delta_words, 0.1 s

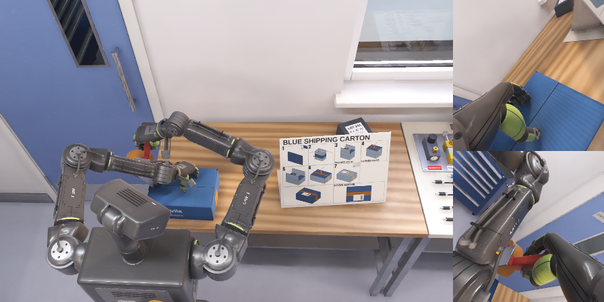R -367 1166 947, -18 95 25, -97 -21 10, 17, tips 14 31 124, 22 62 125, 4 64 125, -13 59 122, -28 60 109. L -243 1393 938, 0 100 0, -47 0 -89, 60, tips 14 -8 124, 21 -83 125, 4 -82 125, -13 -85 122, -28 -87 109. Base. Camera 2331, -5 79 62, 100 7 0

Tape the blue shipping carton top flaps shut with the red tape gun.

R left 1 up 1 away 1 ccw 1 close 15t505520493i499487495m500490496r500501500l500500500 L left 1 down 8 near 1 tipaway 0 close 1t501497501i500499500m500498501r500500500l500501500 B500500500
